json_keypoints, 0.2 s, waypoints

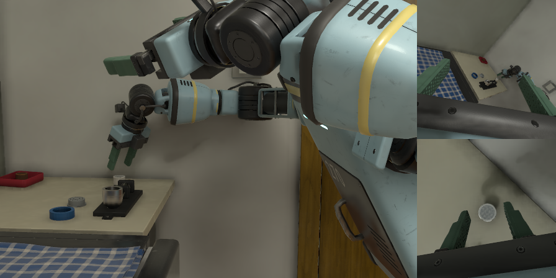R 570 -619 913, 33 -32 -89, -67 -74 2, 54. L 447 242 1247, 59 -80 -7, -71 -56 42, 110. Base. Camera 417 993 1248, -6 -98 -16, -100 6 0
{"right": {"points": [530.9, -581.3, 1020.1, 595.0, -592.0, 912.7, 545.8, -646.7, 914.0]}, "left": {"points": [375.9, 338.4, 1255.2, 400.5, 205.6, 1274.6, 493.1, 278.3, 1219.4]}, "base": [0.0, 0.0, 0.000]}

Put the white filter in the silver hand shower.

{"right": {"points": [531.9, -579.4, 1015.1, 596.1, -590.0, 907.7, 546.9, -644.8, 909.0]}, "left": {"points": [375.8, 338.5, 1255.2, 400.3, 205.7, 1274.6, 492.9, 278.3, 1219.5]}, "base": [0.1, -0.1, 0.000]}
